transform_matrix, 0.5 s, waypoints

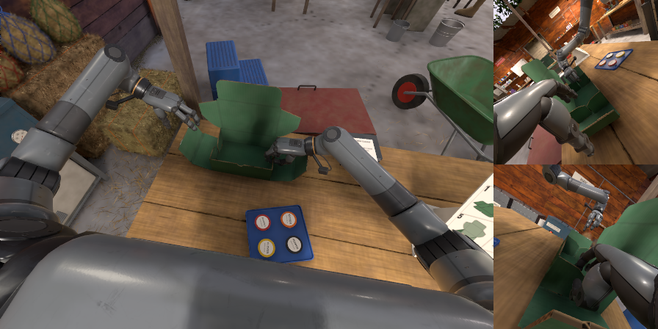R 493 -22 44, -7 44 -89, 14 89 43, 0, tips 17 37 106, 24 54 110, 6 45 63, -14 44 56. L 524 301 150, -2 -25 -97, 5 97 -25, 93, tips 17 7 124, 29 -101 125, 6 -104 124, -13 -40 67. Base. Head 9 59. Camera 113 11 635, 51 8 -86, 15 -99 0
right matrix: -0.987 0.143 -0.068 0.493 0.099 0.892 0.441 -0.022 0.123 0.429 -0.895 0.044; gripper: 0.000; thumb: 0.017 0.037 0.106; index: 0.024 0.054 0.110; middle: 0.006 0.045 0.063; ring: -0.014 0.044 0.056
left matrix: -0.999 0.046 -0.017 0.524 0.049 0.968 -0.246 0.301 0.005 -0.247 -0.969 0.150; gripper: 0.093; thumb: 0.017 0.007 0.124; index: 0.029 -0.101 0.125; middle: 0.006 -0.104 0.124; ring: -0.013 -0.040 0.067
base: 0.000 0.000 0.000
head: 0.153 1.030

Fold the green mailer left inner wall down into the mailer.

right matrix: -0.983 0.156 -0.098 0.492 0.098 0.893 0.438 -0.024 0.156 0.421 -0.893 0.030; thumb: 0.018 0.040 0.106; index: 0.023 0.047 0.106; middle: 0.006 0.044 0.064; ring: -0.013 0.043 0.056
left matrix: -0.999 0.044 -0.021 0.526 0.048 0.965 -0.257 0.311 0.009 -0.257 -0.966 0.144; gripper: 0.079; thumb: 0.017 0.000 0.124; index: 0.028 -0.094 0.125; middle: 0.006 -0.094 0.125; ring: -0.013 -0.041 0.066
